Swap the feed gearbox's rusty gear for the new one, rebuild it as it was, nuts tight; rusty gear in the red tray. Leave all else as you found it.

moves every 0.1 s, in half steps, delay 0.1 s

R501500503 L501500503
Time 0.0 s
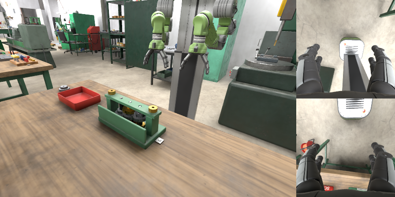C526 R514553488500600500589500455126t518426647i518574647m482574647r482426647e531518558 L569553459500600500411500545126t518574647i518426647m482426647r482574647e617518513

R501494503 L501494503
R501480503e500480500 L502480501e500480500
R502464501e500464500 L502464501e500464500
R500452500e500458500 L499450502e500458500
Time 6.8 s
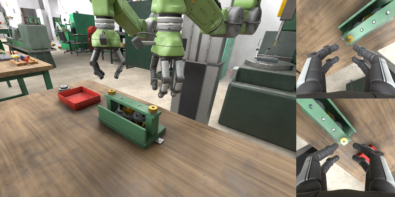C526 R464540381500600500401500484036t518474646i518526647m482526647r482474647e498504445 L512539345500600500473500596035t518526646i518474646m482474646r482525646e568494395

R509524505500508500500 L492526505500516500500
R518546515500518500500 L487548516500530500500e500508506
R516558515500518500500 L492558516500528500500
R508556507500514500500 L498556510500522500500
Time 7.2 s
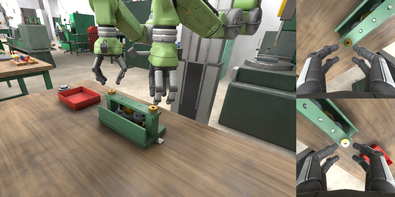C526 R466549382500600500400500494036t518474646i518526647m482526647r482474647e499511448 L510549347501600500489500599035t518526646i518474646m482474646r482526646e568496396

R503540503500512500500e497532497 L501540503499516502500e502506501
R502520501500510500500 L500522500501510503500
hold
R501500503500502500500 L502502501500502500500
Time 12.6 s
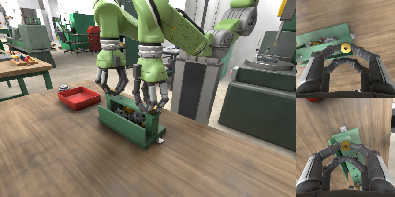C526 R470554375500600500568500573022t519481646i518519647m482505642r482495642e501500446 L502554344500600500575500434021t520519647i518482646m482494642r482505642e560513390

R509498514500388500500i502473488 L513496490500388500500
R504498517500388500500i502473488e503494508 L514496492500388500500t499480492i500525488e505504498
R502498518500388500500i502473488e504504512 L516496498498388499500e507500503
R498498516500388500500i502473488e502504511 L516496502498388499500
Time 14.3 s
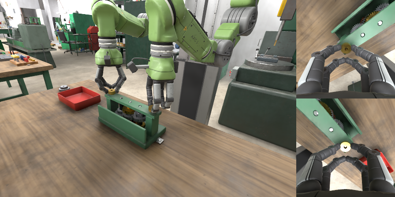C526 R466554382500600500402500481023t518481647i518520647m482507643r482493643e501496451 L509554348500600500477500597021t518519647i518482646m482494642r482505642e564519394

Ri502487495
Ri502487495m500499499
Ri502487495
R501498503i502487495
Ri502487496 L501498503m500511494r500489494
Ri502487496 Lm500510494r500490494
Rt500506498i501492498 Lt500488496i500517494m500506497r500494497
R501498503500504500500t500501500i500499500m500499500 L502496501500504500500t500498499i500503499m500499499r500501499
R506498502500524500500t500499500i500501500m500501500r500499500e501512498 L501496498500524500500t500501500i500499500m500497500r500503500
R512498502500566500500t500499500i500501500m500502500r500498500 L501496492500566500500t500501500i500499500m500497501r500503501
R517500500500600500500t500498499i500502499m500503500r500497500 L501498486500600500500t500502500i500499500m500497501r500503501
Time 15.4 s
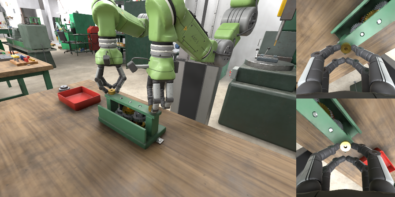C526 R466554382500600500400500495026t518479647i518521647m482508643r482492643e501499451 L509554347500600500492500600025t518521647i518480647m482492642r482508642e564518393

R519500496500612500500t500497499i500502499m500503500r500497500 L498498484500612500500t500502500i500498500m500497501r500503501
R518498492500614500500t500494500i500505500m500511502r500489502 L495498485500614500500t500506500i500495500m500489502r500511502
R514498491500612500500t500497500i500504500m500512502r500487502 L492498488500612500500t500505499m500487503r500513503
R511500487500614500500i500502500m500511502r500489502 L488498491499614502500t500503499m500488503r500512503
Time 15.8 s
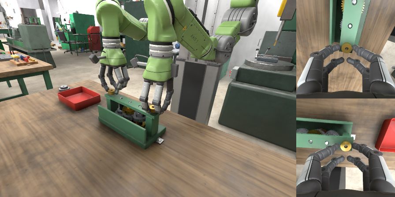C526 R470554381500600500430500571034t518475646i518525647m482515644r482485644e502503450 L508554344500600500569500572033t518526647i518477647m482485644r482515644e563514391

R508498486500614500500m500507502r500493502 L485498494499614502500t500498500
R506498485500614500500i500499500 L484498498500612500500m500496501r500504501
R501500486500612500500m500502501r500498501 L484498502500612500500t500498500
R497500486500612500500 L485498505497614501500
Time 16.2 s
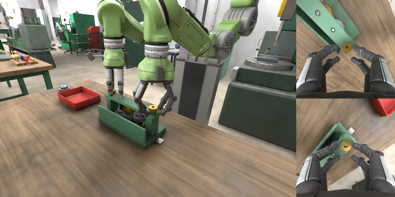C526 R471554377500600500508500600035t518475646i518525647m482524646r482476647e501507446 L504554342500600500600500495034t518525647i518475647m482476646r482524646e561510390

R492498486500614500500m500501500r500499500 L486498509499614502500
R490498487500612500500 L487498512500612500500
R488498491500612500500 L490498513500612500500
R487498495500614500500 L493500517500612500500
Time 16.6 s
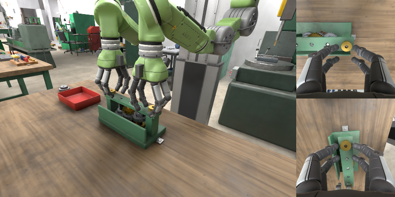C526 R469554374500600500581500559034t518475646i518525647m482524646r482475647e499510442 L501554344500600500561500421034t518525647i518475647m482475646r482525646e560507391

R486498499500612500500 L497500518500612500500
R485498501500612500500e490506492 L501498520500612500500
R483498504500614500500 L505498519500612500500
R484498507500614500500 L508498518499614502500
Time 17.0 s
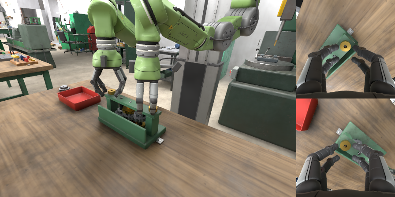C526 R465554373500600500597500477034t518475646i518525647m482525646r482475647e497512441 L500554348500600500480500402034t518525647i518475647m482475646r482525646e561504393

R487500512500612500500 L511500517499614502500
R490498513500612500500 L514498514500612500500
R493500517500614500500 L515498510500614500500
R495498518500614500500 L519498507500614500500
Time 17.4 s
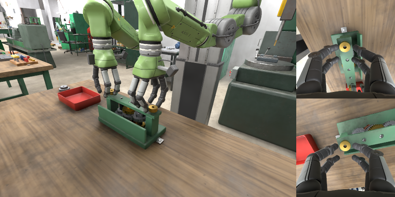C526 R462554376500600500545500411034t518475646i518525647m482525646r482475647e496516441 L502554351500600500412500452034t518525647i518475647m482475646r482525646e565501396

R499498519500612500500 L520498504500612500500
R504498519500612500500 L519500501500612500500
R508500518500612500500 L517500496500612500500
R511500517500612500500 L516498493500614500500e506494500
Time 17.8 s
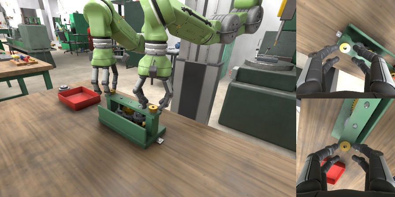C526 R462554379500600499462499407034t518475646i518525647m482525646r482475647e497520444 L506554351500600500406500535034t518525647i518475647m482475646r482525646e568498397

R512498513501612498500 L514498491500612500500
R515498510501614498500 L511498487500612500500e502500494
R518498509500612500500 L510500487500614500500
R515500506500594500500 L505500487500596500500
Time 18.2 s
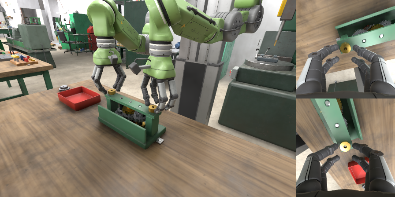C526 R465554382500600500405500468034t518475646i518525647m482525646r482475647e498520446 L509554348500600500465500594034t518525647i518475647m482475646r482525646e568497397

R508498501500552500500 L502498494500552500500
R504500501
hold
R501498503
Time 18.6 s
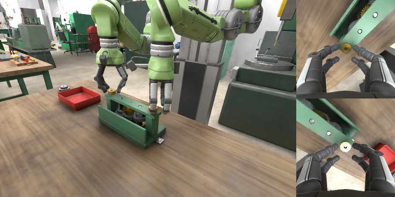C526 R466554382500600500400500501034t518475646i518525647m482525646r482475647e499520447 L509554347500600500498500600034t518525647i518475647m482475646r482525646e568496396

hold
L502498501
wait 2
L502500501
hold
L502500501
hold
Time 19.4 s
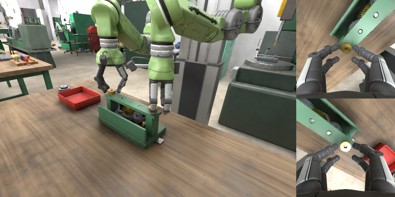C526 R466554382500600500400500501034t518475646i518525647m482525646r482475647e499520447 L509554347500600500498500600034t518525647i518475647m482475646r482525646e568496396

hold
R501498503500498500500t500501500i500498500m500499500r500502500 L501498503499498502500t500499500i500503499m500501500r500499500
R501498503500496500500t500507500i500493500m500493500r500507500 L501498503499496502500t500493500i500506499m500506500r500494500
R501498503500494500500t500508500i500493500r500504500 L501498503500494500500t500490500m500510500r500490500
R500498500500494500500t500504499i500492498m500493498r500508498 L501500503500494500500t500495500i500504500m500504500r500496500
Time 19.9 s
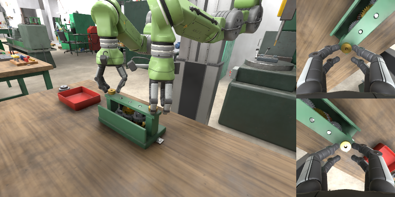C526 R466554382500600500400500498025t518480646i518521647m482520646r482480647e499519447 L509554347500600500495500600025t518521647i518479646m482480646r482520646e568496396

R500500500500496500500t500509496i500484493m500486494r500515494 L502500501498494499500t500502499i500504500m500504500r500496500
R499500502500492500500t500515493i500475489m500478490r500523490 L502500501498492499500t500495498i500505499m500504499r500496499
R497498501500478500500t500516493i500475489r500519491 L501500503500480500500t500486496i500514495m500514495r500486495
R496496500500462500500t500518493i500474489m500488495r500513494 L502498507500462500500t500479492i500522490m500522490r500478490
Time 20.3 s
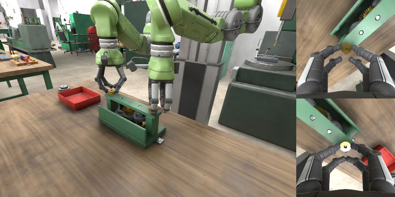C526 R466554382500600500401500489022t518481645i518519646m482506641r482494641e499519446 L509554347500600500487500599023t518520647i518481646m482487645r482513645e568497397

R492496499500432500500r500511495 L498498512500430500500t500479491i500524489m500520490r500480490
R489498496499404502500 L495498513500402500500t500479491i500525488m500514493r500486493
R488498491499392502500m500489495r500511495 L492498514500392500500t500480492
R489496489500390500500 L490498513500392500500i500526489
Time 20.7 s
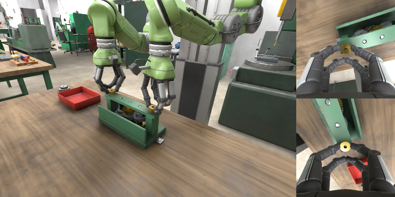C526 R463554381500600500428500431022t518481646i518519646m482506641r482494641e498516445 L508554350500600500429500570021t518518646i518481646m482494642r482505642e568500397

R492496486500390500500 L487498510499390502500
R495498485498390499500 L486498509499390502500
R499498485498390499500 L484498507500390500500
R501496486500392500500 L482498502502390501500
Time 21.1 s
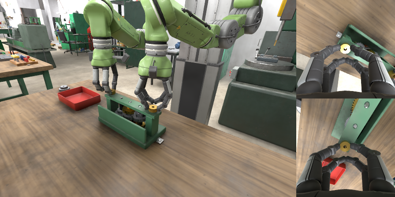C526 R462554377500600500503500400022t518480646i518518646m482506641r482495641e496513443 L505554351500600499400500494021t518517646i518480646m482494642r482505642e566504396

R506496485500392500500 L483498500502390501500
R508498486498390499500 L484498496500390500500
R511498487498390499500 L485498494500390500500
R514496491498392499500 L487498490499392502500
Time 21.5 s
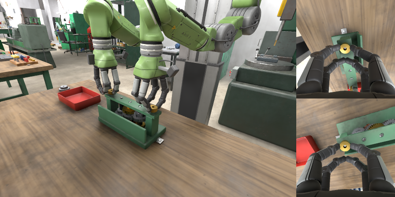C526 R464554374500600501576500435022t518480646i518518646m482506641r482495641e497509441 L502554349501600500438500422021t518517646i518480647m482494642r482505642e562507394

R516498493498390499500 L490498487499392502500
R517498496498390499500 L491498486499390502500
R517498500500392500500 L493498484500390500500
R516498502500390500500 L497498486500390500500
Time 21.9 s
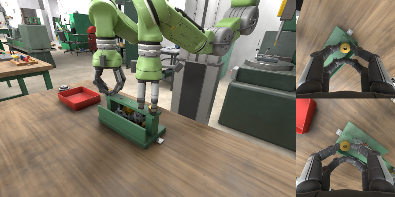C526 R467554373500600500599500513022t519480646i518518646m482506641r482495641e498506442 L501554346501600500516500401021t519517646i518480647m482494642r482505642e560510391

R517498507500390500500 L499498485499390502500t500482493i500528487
R515498510500390500500 L503498486499390502500
R513498511501390498500 L507498488499390502500
R509498514501390498500 L509498488498390499500
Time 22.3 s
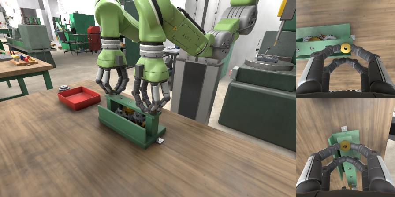C526 R470554375500600500557500582022t519481646i518518646m482506641r482495641e500503445 L503554344500600500584500446021t520519647i518482646m482494642r482505642e560513390

R507498516500390500500 L513498490498390499500t499479491
R504498517500390500500 L514498492499390502500
R500498517500390500500 L514498497499390502500
R498498516500392500500 L514498501500390500500i501524489
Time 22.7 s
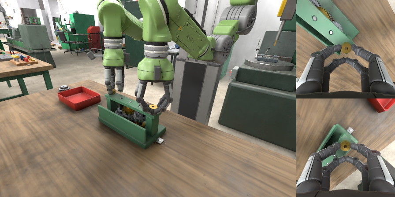C526 R471554379500600500477500597022t518481646i518519646m482506641r482495641e502501449 L506554343500600500597500526021t519520647i518483646m482494642r482505642e561517390

R494498515500390500500 L514498503500390500500
R490498513500390500500e500494506 L512498507497390501500
R489498511500390500500e497502503 L511498511497390501500
R486498508500390500500 L510498513500390500500
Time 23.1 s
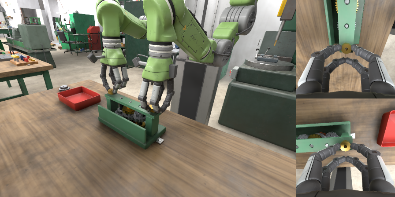C526 R468554382500600500412500548022t518481646i518519646m482506641r482495641e502499451 L508554345500600500546500589021t519520647i518483646m482494642r482505642e563519391

R485498505500390500500 L506498513500390500500
R486498503499398502500 L503498514500396500500
R493498502499438502500 L503498510500436500500
R499498502500478500500 L502498505498478499500i501525489
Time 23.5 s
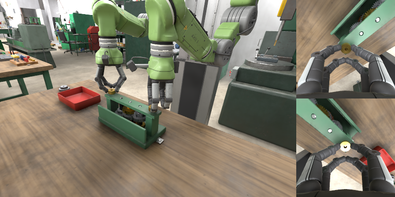C526 R465554382500600500402500482022t518481646i518519646m482506641r482495641e501496451 L509554348500600500479500598021t519519647i518482646m482494642r482505642e564519393

R502498501 L502498501t500485494i501518493m500506498r500494498
Lt500490497i501511496m500500501r500500501
Rt500514495i501480492m500492496r500509496 Lt500492497i501509497
R502498501500504500500t500505499i500493498m500497499r500503499 L503500499500504500500t500497499i500503499m500501499r500499499
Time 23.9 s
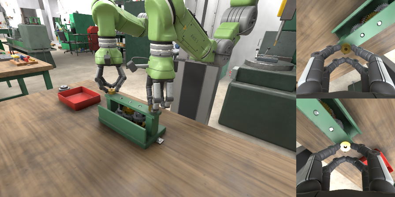C526 R465554382500600500402500480022t518481646i518519646m482506641r482494642e501496451 L509554348500600500477500597022t519519647i518481646m482493643r482507643e564519393

R504498501500516500500t500499500i500501500m500501500r500499500e499512497 L503500499500514500500t500500499i500501500m500501499r500499499
R510498502500554500500t500499500i500501500m500501500r500499500 L503498493500552500500t500501500i500499500m500500499r500500499
R517498500500592500500t500498500i500501500m500502500r500498500 L501500486500592500500t500501500i500499500m500499500r500501500
R518500498500608500500t500498500i500501500m500502500r500498500 L498500484500610500500t500501500i500498500m500498500r500502500
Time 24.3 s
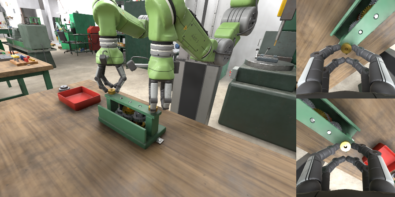C526 R467553382500600500402500519026t518479646i518521647m482508642r482492642e501499451 L509554346500600500516500599026t519523647i518480646m482492643r482507643e564518392

R517500494500612500500t500496500i500504500m500507501r500493501 L497498486500614500500t500504500i500494500m500492501r500508501
R516498491502614501500t500497500m500512503r500488503 L494498487500612500500t500504499i500495500m500487502r500513502
R513498488502614501500t500499500m500512504r500487504 L489498489499612502500i500497500m500487503r500513503
R508500486500612500500m500510503r500490503 L485498494499614502500t500500499m500491502r500510502
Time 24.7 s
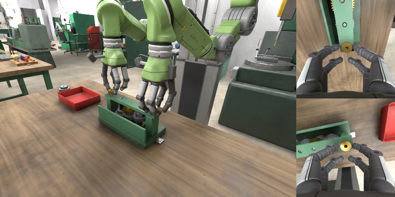C526 R470554380500600500451500587033t518475647i518525647m482518645r482482645e502503449 L507554343500600500585500553036t519527647i518475647m482481645r482519645e563514391

R506500485500612500500m500506502 L484498498500614500500t500498500m500494502r500506502
R503498486500614500500r500497501 L485498501500614500500
R499498485499614502500m500502501 L485498505500612500500
R495498485499614502500t500499500r500498500 L486498509500612500500
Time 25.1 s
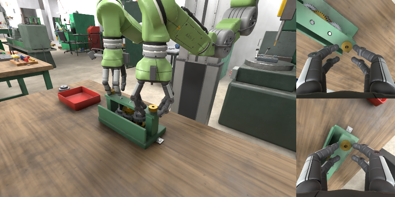C526 R471554376500600500534500594034t518476647i518525647m482524647r482476647e501507445 L503554342500600500595500469034t519525647i518475647m482476647r482524647e561510390

R492498488500612500500m500501500 L487498512499612502500
R488498491500612500500 L490498513499612502500
R486498492500614500500 L492498516498614499500
R484498496500614500500 L495500518498614499500
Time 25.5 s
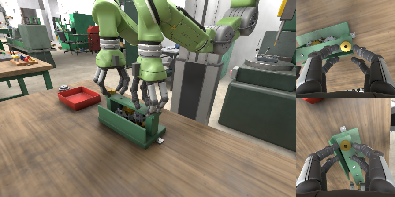C526 R468554373500600500593500536034t518475647i518525647m482525647r482475646e499510442 L500554345500600500539500408034t519525647i518475647m482476647r482524647e560507391

R485498501500612500500 L499500519500612500500
R484498502499612502500 L504498519500612500500
R484498507499614502500 L505498519500614500500
R487500510500612500500 L511498517500612500500
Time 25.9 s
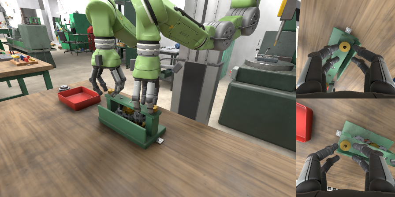C526 R464553374500600500588500452034t518475647i518525647m482525647r482475646e497513440 L500554349500600500455500411034t519525647i518475647m482476647r482524647e562504394

R489500513500612500500e495508502 L514498514500612500500
R492498516500612500500 L515500512500612500500
R495498518500614500500 L518500509500614500500
R499500519500614500500 L519500505500614500500
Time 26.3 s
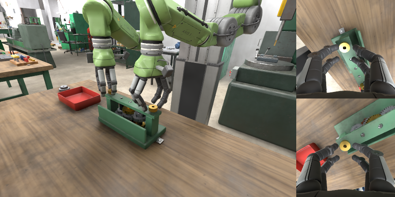C526 R462554377500600500521500402034t518475647i518525647m482525647r482475646e496516441 L503554351500600500403500475034t519525647i518475647m482476647r482524647e565501397

R501498520500612500500 L519498501500614500500
R506498517500612500500 L519498496500612500500
R509498516500614500500 L517498494500612500500
R511500515500612500500 L514498491500612500500e503498497
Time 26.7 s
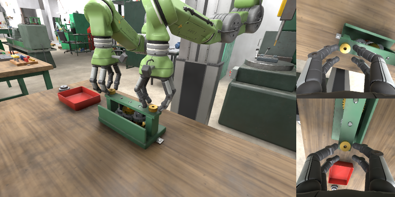C526 R463554380500600500440500420034t518475647i518525647m482525647r482475646e497519444 L507554350500600500418500557034t519525647i518475647m482476647r482524647e568498397

R515498512500612500500 L513498490500614500500
R518498509500614500500 L510500487500614500500
R519500507500606500500 L506498485500606500500
R512500502500564500500 L504498491500564500500
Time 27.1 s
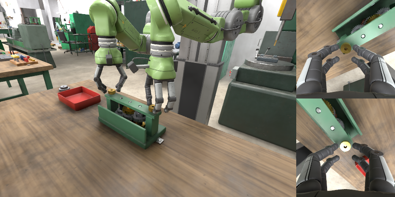C526 R466554382500600500400500491034t518475647i518525647m482525647r482475646e499519446 L509554347500600500488500599034t519525647i518475647m482476647r482524647e568495396

R504498501500522500500 L503498499498522499500
hold
L499498502499500502500
hold
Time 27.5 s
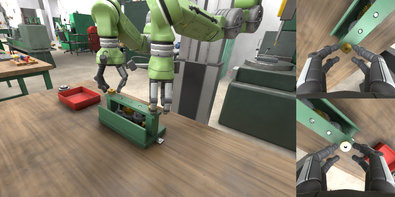C526 R466554382500600500400500501034t518475647i518525647m482525647r482475646e499519447 L509554347500600500498500600034t519525647i518475647m482476647r482524647e568495396

R502498501 L502500501500500500500
hold
hold
R499498502500498500500t500505500i500494500m500494500r500505500 L503498503500498500500t500494500i500506500m500505500r500495500
R499498502500496500500t500511500i500489500m500490500r500511500 L502498505500494500500t500490500i500510500
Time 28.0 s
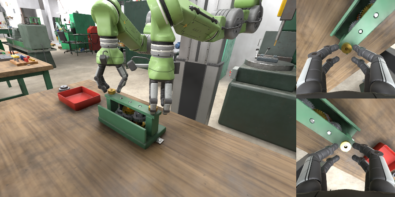C526 R466554382500600500400500500032t518476647i518524647m482524647r482476646e499519446 L509554347500600500498500600031t519523647i518476647m482476647r482524647e568495396

R501498503500494500500t500504499i500493498m500493498r500506499 L500498504500494500500t500495500i500505500m500505500r500495500
R501500503500494500500t500509496i500485494m500486495r500514495 L501498503500494500500t500501499m500505500r500495500
R501500503500494500500t500516493i500476489m500480491r500520491 L502500501500494500500i500500499m500505500r500495500
R499498502500492500500t500517493i500474488m500481491r500520491 L502500501500492500500t500492498i500508498m500506498r500495498
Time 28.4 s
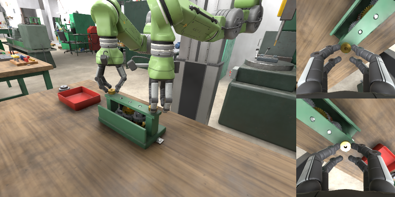C526 R466554382500600500400500496022t518481646i518519646m482507642r482492642e499519446 L509554347500600500493500600026t519522647i518480647m482483647r482517647e568495396

R499498502500480500500t500518493i500473488m500486494r500514494 L502498505500480500500t500484496i500517494m500514494r500486494
R496498500500462500500 L501498509500462500500t500479492i500526488m500521489r500479489
R492498499500432500500r500511495 L498498512500432500500t500479491i500528487m500518490r500481490
R489498496500404500500t500513496i500481493m500495498r500504498 L497498514500404500500t500479491i500529487m500513494r500487494
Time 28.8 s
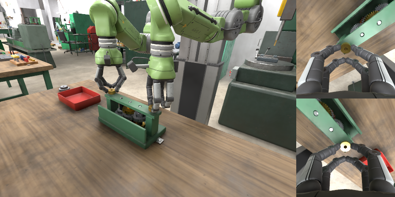C526 R465554382500600500406500466022t519481646i518519646m482505642r482494642e498518446 L509554348500600500463500593021t519518647i518481646m482495641r482506641e568497397

R488498493500392500500t500511497i500483495m500498500r500502500 L492498514500392500500t500480492
R489498489498390499500t500513495i500481493m500495498r500505498 L488498515500390500500
R492498488498390499500t500515494i500478491m500492496r500508496 L487498512500390500500i500528488
R494498487499390502500t500518493i500476490m500490495r500510495 L486498509500390500500
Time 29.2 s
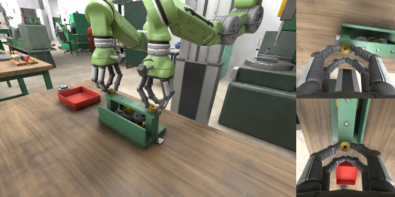C526 R462554379501600500462501408022t519481646i518519646m482506642r482493642e497514444 L506554351500600500407500535021t519518647i518481647m482495642r482506642e567501397

R498498484499390502500t500519492i500474488m500488493r500512493 L483498506500390500500
R502498484500390500500m500488494r500512494 L484498502500390500500
R506498485498390499500 L483498500500390500500
R508498486498390499500 L482498495499390502500
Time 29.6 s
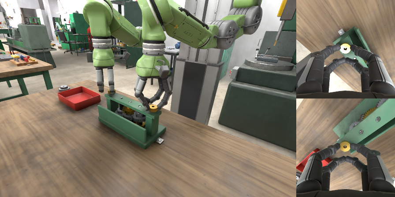C526 R463554376500600500543500410021t519480646i518518646m482505642r482494642e496510442 L503554350501600500411500454021t519517647i518480647m482495642r482506642e564505395

R511498487498390499500 L486498492499390502500
R513498490498390499500 L487498490500390500500
R516498493500390500500 L489498489500390500500
R517498496500392500500 L492498486499390502500
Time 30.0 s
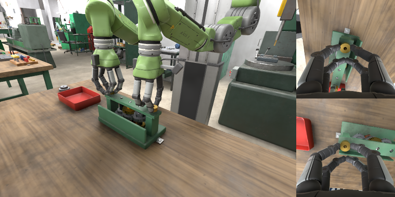C526 R465554374500600501596500472021t519481646i518518646m482505642r482494642e497507441 L501554348501600500475500403021t519517647i518480647m482495642r482506642e561508393

R518498498498392499500 L495498485499392502500
R518498503498390499500 L497498486499390502500
R517498507498390499500 L501498486499390502500
R516498508500390500500 L505498487500392500500
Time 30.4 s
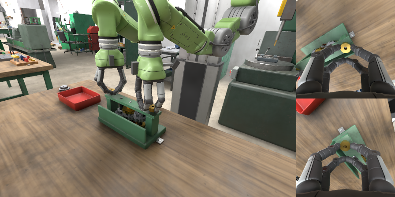C526 R469553374500600500586500551021t519481646i518518646m482505642r482494642e499504444 L502554345500600500554500416021t519518647i518481647m482495642r482506642e560511391

R513498511500388500500 L507498488500390500500
R510498513501390498500t499519492i501474488 L509498488499390502500i500529486m500512494
R508498514501390498500i501474488 L512498492499388502500
R505498515500390500500i501474488 L515498495500390500500t499478491i501527487
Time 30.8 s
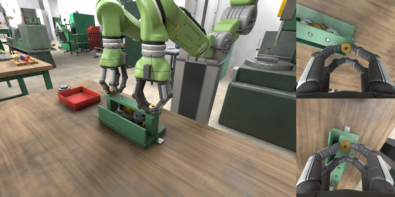C526 R470553377500600500519500598021t519481646i518519646m482505642r482494642e501501447 L504553343500600500599500484021t519520647i518483646m482495642r482506642e560514390

R502498516500390500500i501473488 L516498498500390500500
R500498517500392500500i502473488 L514498501498390499500
R496498516500390500500i502473488e502492511 L515498506498390499500
R492498514500390500500i502473488e499498508 L514498508499388502500
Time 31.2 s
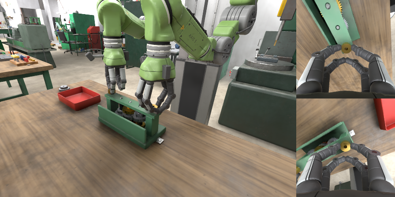C526 R470553380500600500440500580021t519481646i518519646m482505642r482494642e502499450 L507553344500600500578500562021t519519647i518483646m482495642r482506642e562518391

R489498513500390500500i502473488e497500503 L511498511499388502500
R487498510500390500500i502473488e496494500 L510498513500388500500
R487498506500390500500i502473488 L505498515500390500500
R486498503500398500500i502473488 L502498516500398500500
